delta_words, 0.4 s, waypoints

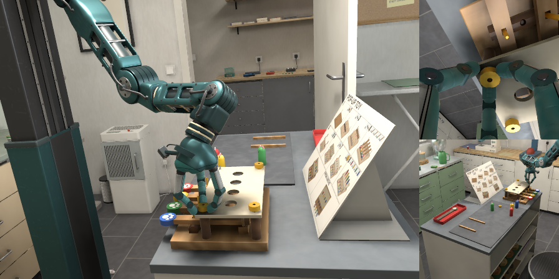R -52 356 705, 1 100 0, 88 -1 48, 24, tips 0 -22 153, 16 9 152, -17 10 152. Base. Camera 466, -3 28 96, 100 10 0

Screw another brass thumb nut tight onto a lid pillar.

R right 2 away 1 cw 7 close 16t500512495i489493494m511495495 B500500500
